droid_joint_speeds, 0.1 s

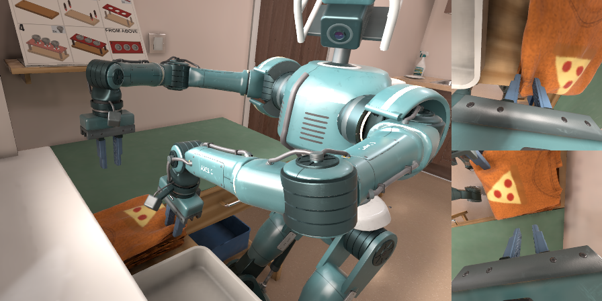R joints 92 29 -85 76 90 -95 -61, 554 -151 189, 3 1 -100, 95 31 3, 24. L joints 88 21 -103 101 83 -63 99, 434 -11 67, 9 -24 -97, 29 -92 25, 26. Torso joints 353. Base. Camera 585 549 516, -40 -83 -39, -91 41 7

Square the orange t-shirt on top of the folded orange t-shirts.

[0.00, -0.01, 0.00, -0.01, 0.00, 0.00, 0.00, 0.78, 0.06, 0.00, -0.04, 0.03, 0.08, -0.10, 0.00, 0.77, -0.001, 0.000, 0.000, 0.00]
